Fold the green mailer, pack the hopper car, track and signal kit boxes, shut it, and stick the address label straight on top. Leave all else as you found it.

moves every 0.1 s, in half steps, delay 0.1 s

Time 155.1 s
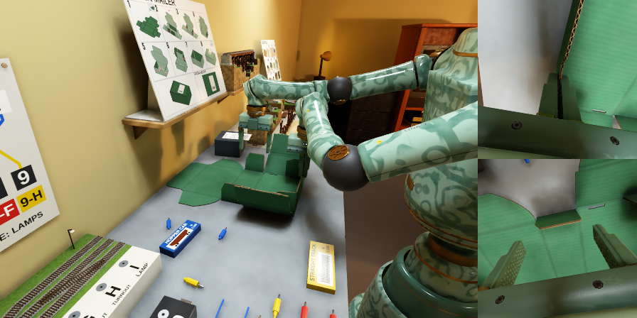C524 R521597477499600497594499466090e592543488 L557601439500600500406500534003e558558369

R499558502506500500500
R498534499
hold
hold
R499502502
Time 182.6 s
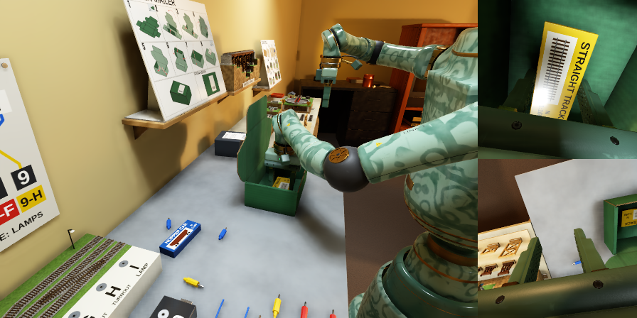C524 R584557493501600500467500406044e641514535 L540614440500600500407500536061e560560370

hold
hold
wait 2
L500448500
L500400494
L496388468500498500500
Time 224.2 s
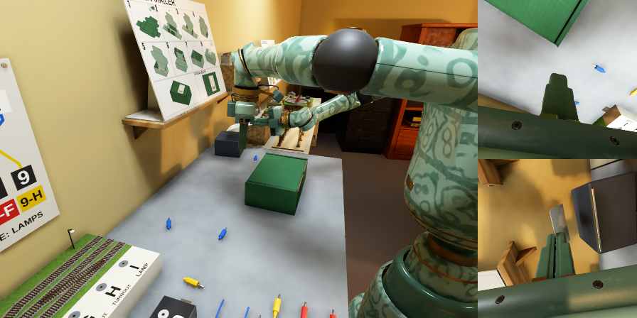C524 R519582520409518538518598496000e633551525 L508569420495600500498500400000e544509356

R535482462500498500500
R565470429500496500500e535494516
R577468409500494500500e532498511
R573474400500494500500e523512500
R560486392500494500500e506528487
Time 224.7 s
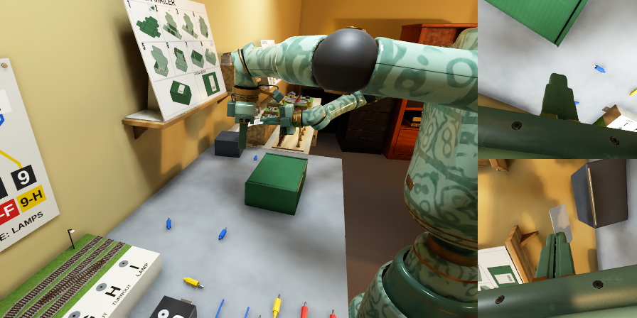C524 R530577507408518536518598497000e639551527 L508569420495600500498500400000e544509356

R550498385499494502500e490542475
R543506381499494502500e479554461
R537508378500494500500e472562449
R529508377500494500500e463564436
R517508376500494500500e458564424
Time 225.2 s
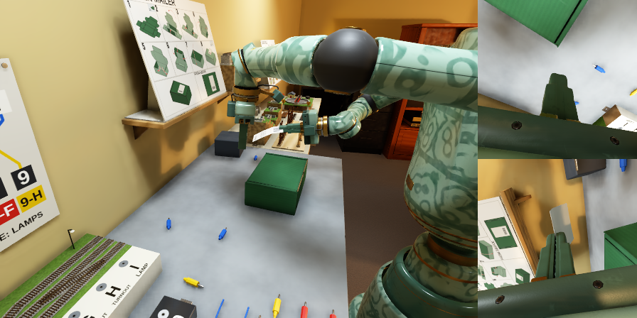C524 R543576477406518530518598498000e637562519 L508569420495600500498500400000e544509357

R496506377500494500500e449558414
R479502380500494500500e442544408
R464498389499494502500e440528409
R454498396499494502500e441514413
R450496401500492500500e441504420
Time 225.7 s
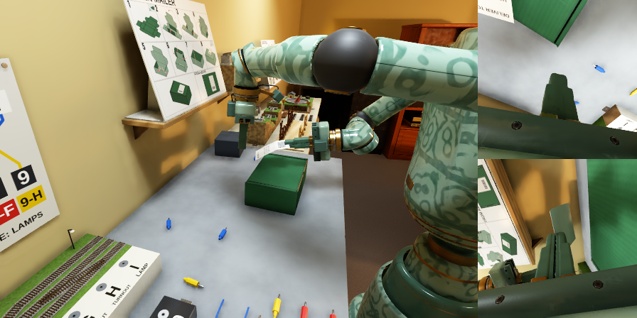C524 R541577445405517525518598499000e623576497 L508569420495600500498500400000e544508357

R452496408500492500500e447496428
R456496418500492500500e454490434
R460496427500494500500e460486440
R475498454
hold
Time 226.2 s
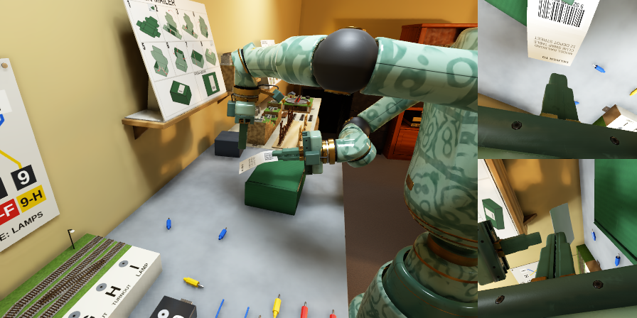C524 R528577422404517520517599500000e609575477 L508569420495600500498500400000e544509356

hold
R501498502500498500500
B500500499
B497503491
B492507475
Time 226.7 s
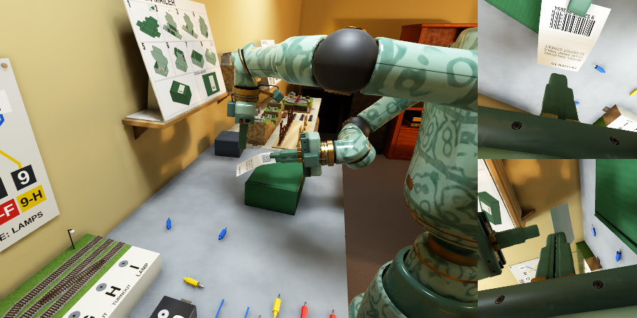C524 R527576420403517519517598500000e609574475 L508569420495600500498500400000e544509357

B487511458
B483515445
B480517436
B480518433
B481518436
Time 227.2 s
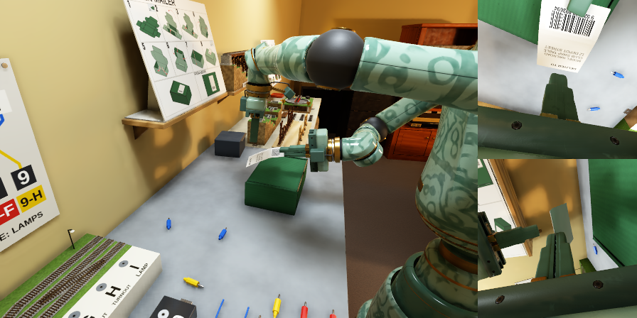C524 R537576432408517535517598497000e626574474 L518569436495600501482500402000e544509367

B483516444
B486511457
L500500500 B491507473
hold
hold
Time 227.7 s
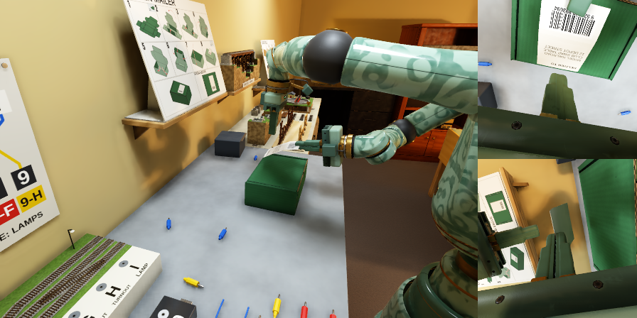C524 R551576443415517551516598494000e646574469 L532569450495600502465500406000e545509378

hold
hold
hold
hold
R500500500
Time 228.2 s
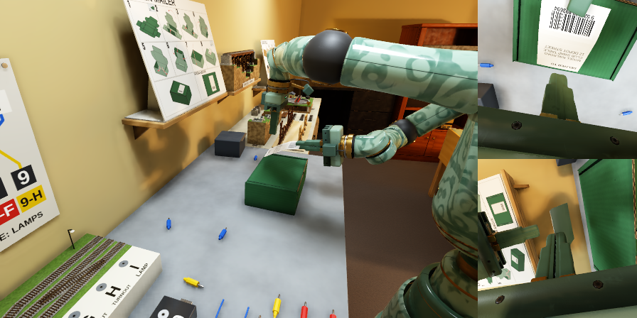C524 R551576444416517551516598494000e646574469 L532569450495600502464500407000e545509378

hold
hold
R494530500 L502530494
R485558500500502500500 L502562492500498500500
R488554499 L502566494
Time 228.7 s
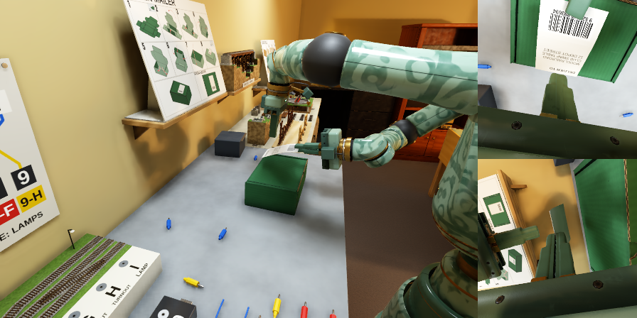C524 R549581444416517551516598494000e646574468 L533574450495600502465500406000e545510378

R496534499 L501552496
R504528499 L502546499
R509528498 L500548500
R509526496 L500546500
R509522496e504502501 L502542499
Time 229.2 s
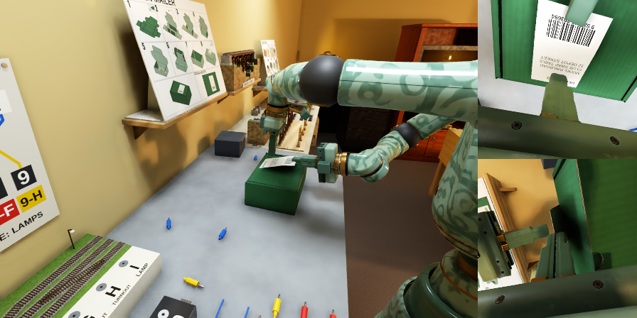C524 R549590443416517552516599494000e647577466 L532588449495600502465500406000e544519378

R507514498 L502532501
L500524500
L500518500
R501498498500500500514 L502514499
R501496498 L501508498
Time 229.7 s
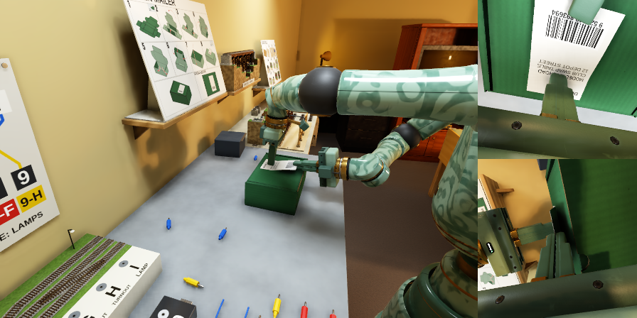C524 R550593443416517551516599494000e647577466 L532596449495600502465500406000e545524379

R502494499
R502494501
R502494501
R507494498
R516496494
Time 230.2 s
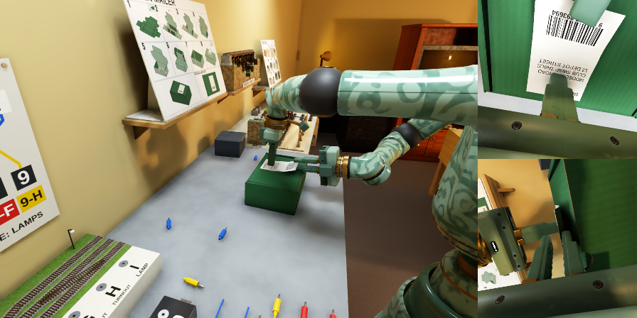C524 R550592443416517551516599494014e647577466 L532596449495600502465500406000e545524379

R527496491
R539494492 L502502499
R557486528 L505490497
R573478567500500500530e565494574 L514476493
R572474594e572478592 L537476487
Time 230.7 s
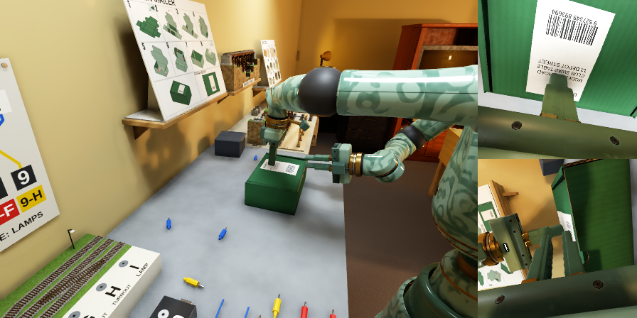C524 R561590446416517551517598494014e654580469 L533595449495600502465500406000e545524379

R563474604e573466590 L553494481
R554476606e574456586 L539514486
R551476609e577446581 L519526493
R549478609e580440573 L507520498
R549476609e580434565 L502504499
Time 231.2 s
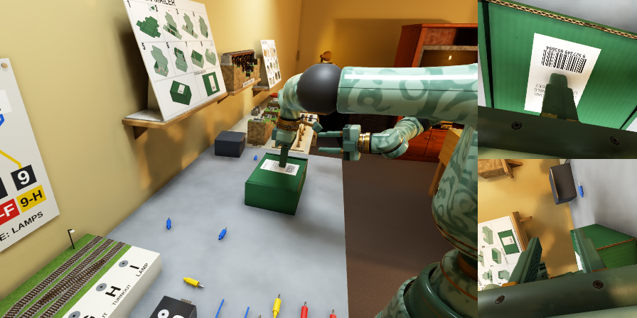C524 R577584473416518551517598494044e674570493 L541596446495600502465500406000e543522376

R550476607e582430557 L505486497
R547478602e579430544 L512474495
R544478597502500501500e574434533 L534476489
R540482588e567442522 L553494481
R537484578e558450514 L540514484
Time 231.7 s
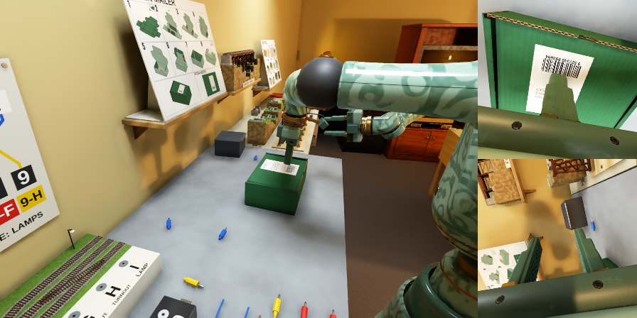C524 R589578501416517551517598494044e695552506 L547593444495600502465500406000e543519375

R532484567 L517528492
R518490540 L505522497
R507496512 L503500497
L505458481500502500500
L511422459500506500540
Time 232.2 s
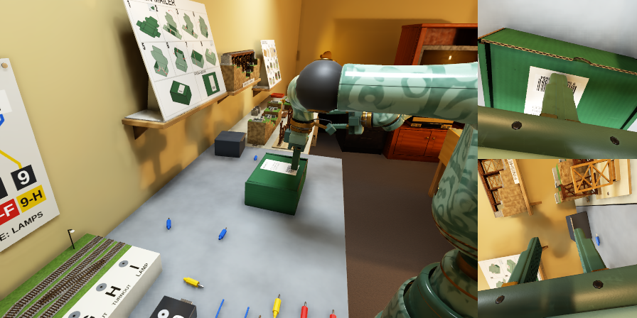C524 R595576513416517551517598494044e706543508 L551596442495600501465500406000e542520374

L522426427501514498540
L532452399499518498539
L534468383497520497500
L534470381495520496500
L535472385495520495500
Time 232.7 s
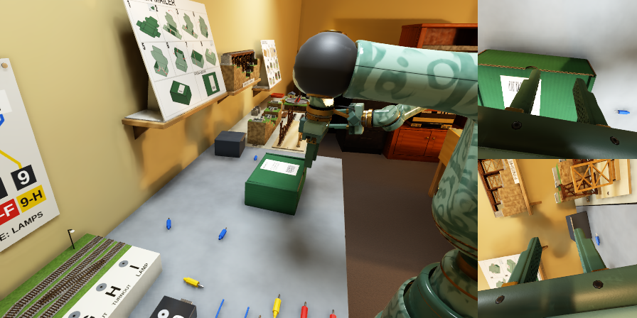C524 R595576512416517551517598494044e706543508 L558581419496600502453500412044e537510355

L533474395497520495500
L530478406497522497500
L523482421495520496500
L515488452497512497500
L505496481
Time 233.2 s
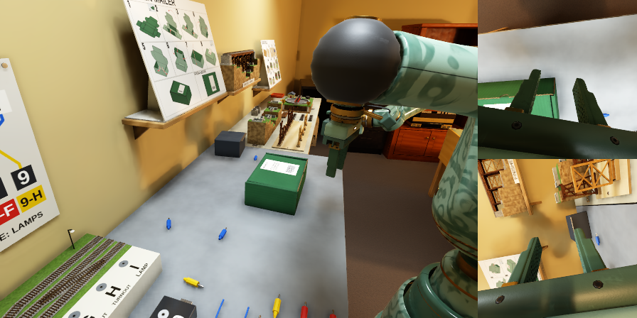C524 R595576512416517551517598494044e706543508 L565575395500600501438501422044e537507331

L501498496
hold
hold
hold
L500500500
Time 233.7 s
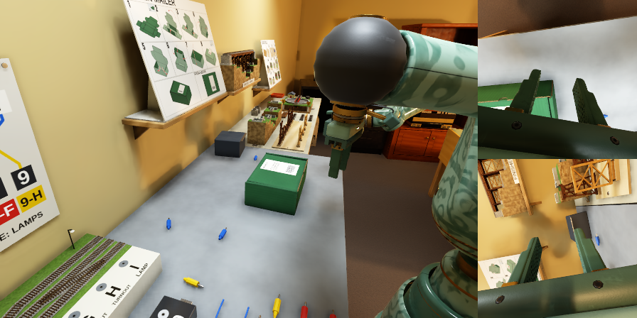C524 R595576512416517551517598494044e706543508 L566575394500600501437500422044e537507329

hold
hold
hold
hold
hold
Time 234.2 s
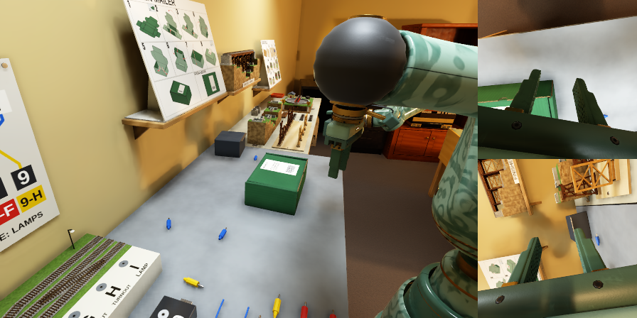C524 R595576512416517551517598494044e706543508 L565575394500600501437500422044e537507329

done
